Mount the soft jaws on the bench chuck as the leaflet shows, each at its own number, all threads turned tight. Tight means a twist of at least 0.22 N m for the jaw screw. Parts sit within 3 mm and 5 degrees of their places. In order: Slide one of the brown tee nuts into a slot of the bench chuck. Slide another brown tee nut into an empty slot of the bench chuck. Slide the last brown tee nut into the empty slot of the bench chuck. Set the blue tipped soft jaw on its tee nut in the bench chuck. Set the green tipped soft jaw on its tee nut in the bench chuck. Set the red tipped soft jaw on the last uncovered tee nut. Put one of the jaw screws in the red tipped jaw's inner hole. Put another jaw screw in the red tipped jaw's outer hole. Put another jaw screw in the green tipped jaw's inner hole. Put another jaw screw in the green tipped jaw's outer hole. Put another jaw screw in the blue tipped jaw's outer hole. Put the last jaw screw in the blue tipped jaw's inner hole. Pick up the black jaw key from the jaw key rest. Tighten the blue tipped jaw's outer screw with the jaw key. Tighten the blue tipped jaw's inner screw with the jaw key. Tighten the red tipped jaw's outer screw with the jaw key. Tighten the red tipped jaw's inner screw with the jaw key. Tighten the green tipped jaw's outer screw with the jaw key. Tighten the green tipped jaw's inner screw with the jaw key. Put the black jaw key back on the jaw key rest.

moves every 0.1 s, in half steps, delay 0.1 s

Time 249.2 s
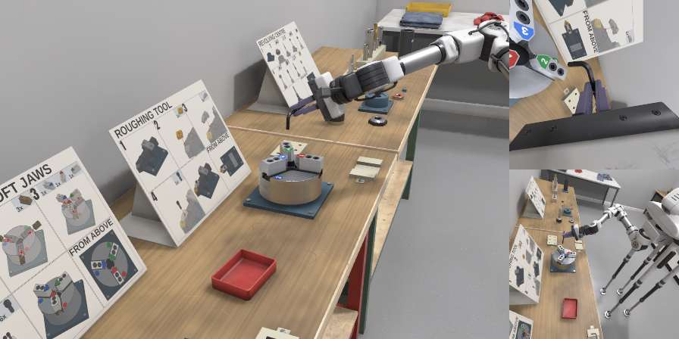C526 R526618589424550541457414527007e654573596

R500500502
hold
hold
R502502500498502502500
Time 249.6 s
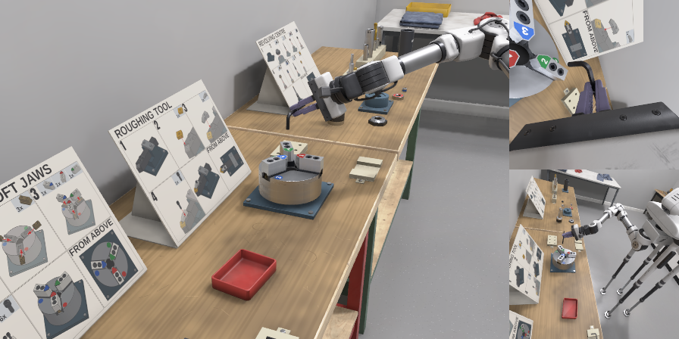C526 R526618589424550540457414527007e654572596

R514510504479512507500
R527520508458524512500e527540510
R543530512439538517500e539560512
R555538514426548522500
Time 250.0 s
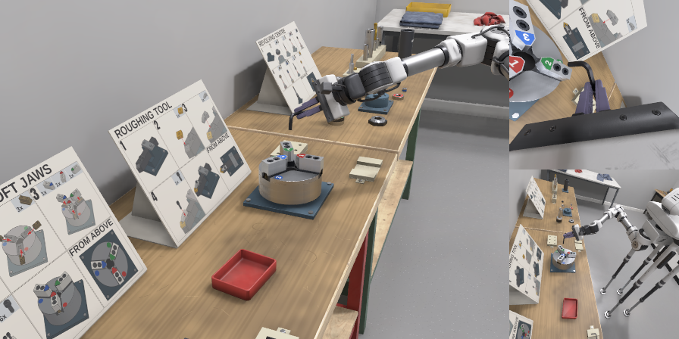C526 R530621590425554539467419549007e657577598

R562546517420554521500
R566548518420558521500
R568548518422560519500
R568548518425562517500e555582486
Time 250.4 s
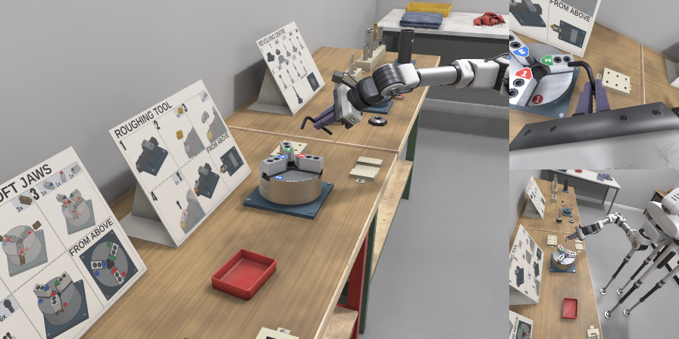C526 R544630593431564534508461592007e669597599

R568546518427566516500
R566546516429568516500
R566548518431570514500
R568548518432572512500
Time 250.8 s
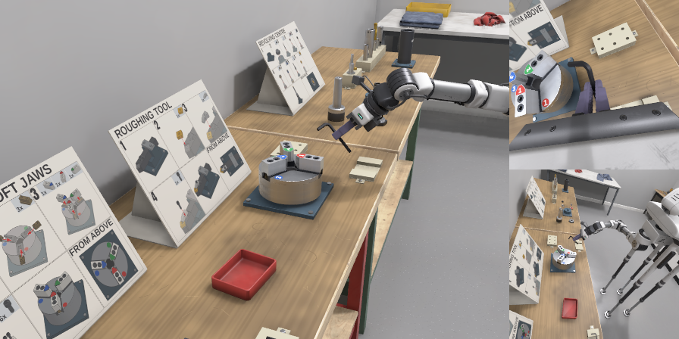C526 R559640597438573529555514582007e681615595

R568548516432574510500
R566546516436574511500
R566546518438576509500
R566546518440578508500
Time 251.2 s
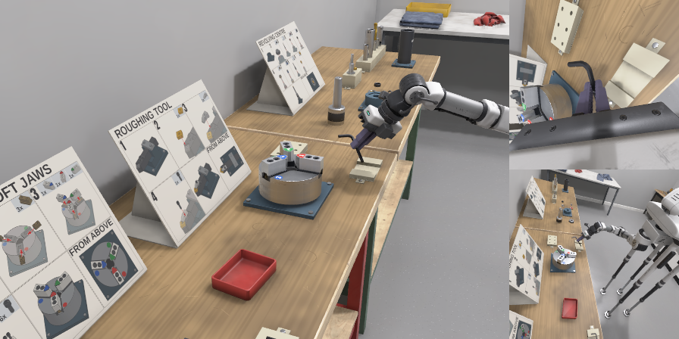C526 R573650600445580523583549526007e689631587

R557542514449570505500
R543540510459556502500
R527536506476534501500
R516534504
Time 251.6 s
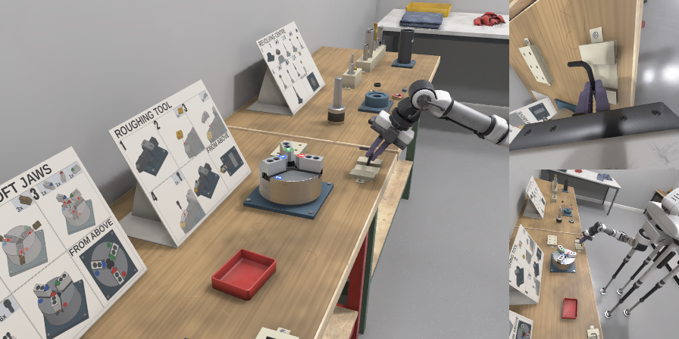C526 R584659603452586518580551468007e694643578

R508532503
R504530501
R500518500
R500506500
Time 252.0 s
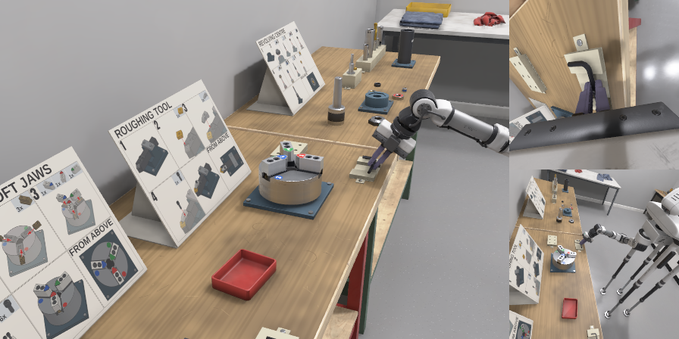C526 R586666603453586518579551466007e696647574

hold
hold
R500502500500500500513
hold
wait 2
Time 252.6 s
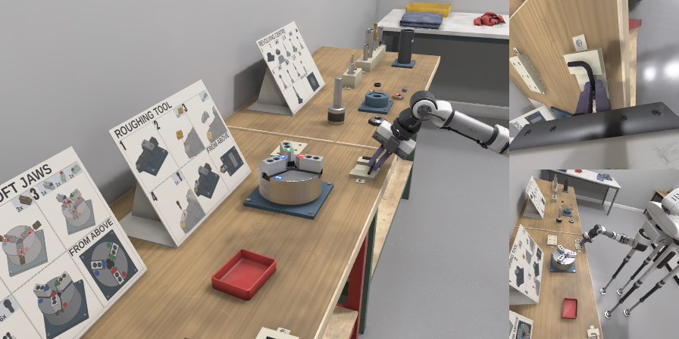C526 R586666603453586518579551466011e696647574

R502500498
R513482494
R523460491498500498506
R525440492
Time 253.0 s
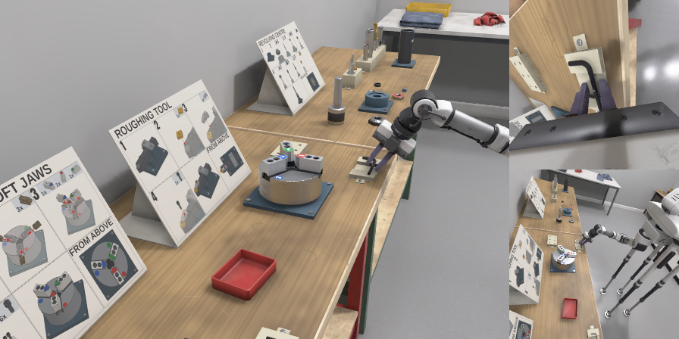C526 R586664603452586518579551466020e697647574

R523428491500500500514
R520416491
R515408494500500500514e504444531
R513404494
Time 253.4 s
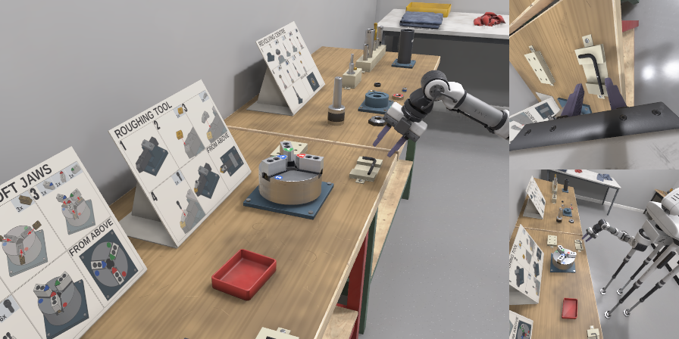C526 R592649601453586518579551466040e699639577

R513406494498500500507
R511422495
R507444497
R504472499
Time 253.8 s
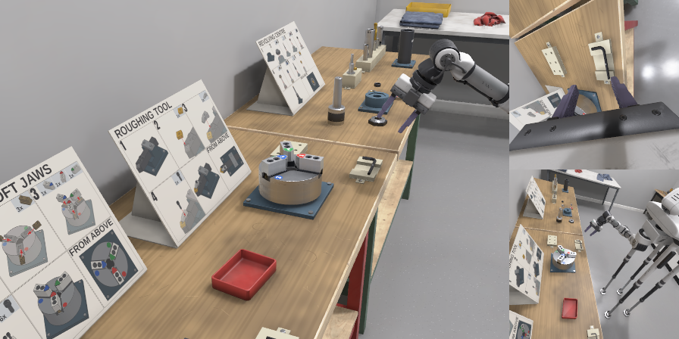C526 R594630600453587518579550465060e698627584

hold
hold
hold
hold
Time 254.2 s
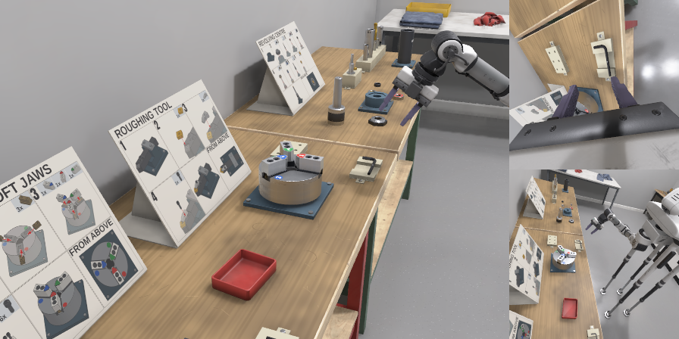C526 R595626600453587518579550465060e698624585

R500500500
hold
hold
hold
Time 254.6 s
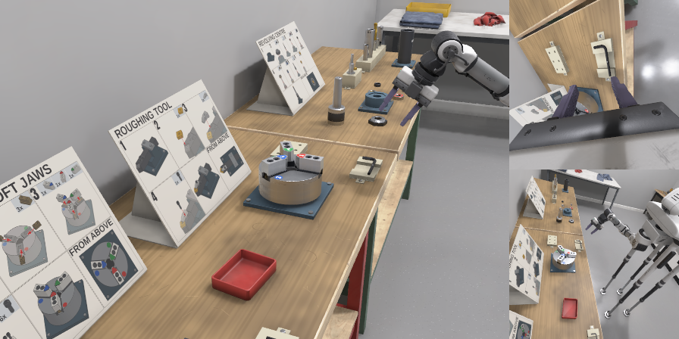C526 R595626600453587518579550465060e698625585

hold
hold
hold
hold
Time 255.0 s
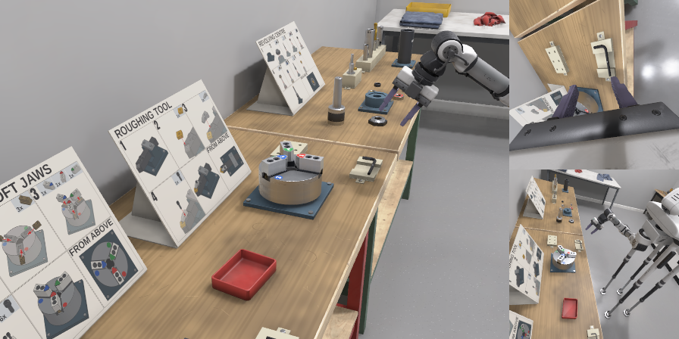C526 R595626600453587518579550465060e698625585

done
